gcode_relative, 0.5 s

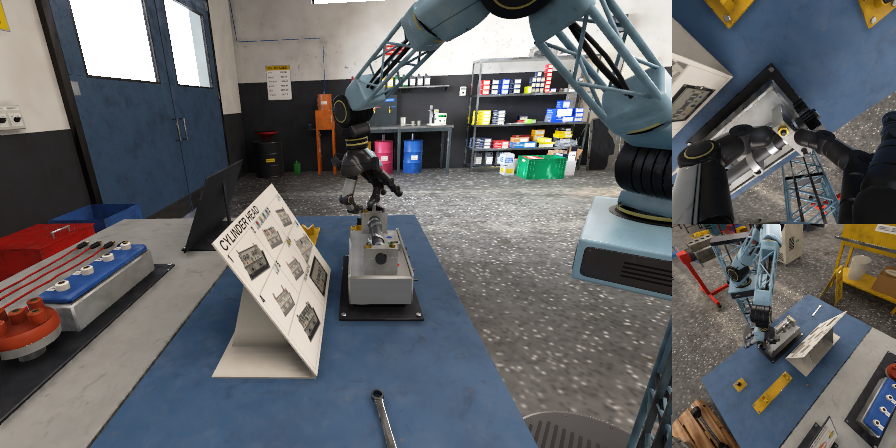R 687 151 174, -7 -10 -99, -12 -99 11, 25, tips 0 -25 158, 30 124 157, 0 23 160, -30 125 157. Base. Camera 149 944 465, 60 -73 -33, -78 -62 -3

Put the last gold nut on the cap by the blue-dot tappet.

G91 G1 X0.1 Y0.3 Z4.8 A0.0 B0.0 C0.0 S24.7
